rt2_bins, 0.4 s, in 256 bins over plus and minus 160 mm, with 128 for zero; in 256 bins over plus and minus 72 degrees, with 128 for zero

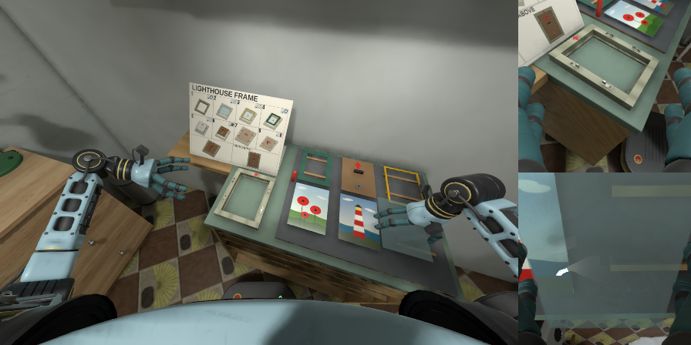R 303 -451 67, -2 0 -100, -31 -95 1, 112, tips 19 -71 127, 19 72 127, -19 72 127, -19 -72 128. L 443 236 152, 12 -89 -44, -97 -20 16, 112, tips 19 66 131, 19 -66 131, -19 -66 131, -19 66 131. Base. Camera 125 -1 602, 60 -1 -80, -1 -100 0

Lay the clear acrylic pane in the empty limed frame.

0 146 190 138 129 132 127 0 128 129 128 128 128 128 128 128 128 128 128 128 128 128 128 128 128 128 0 128 128 128 128 128 128 128 128 128 128 128 128 128 128 128
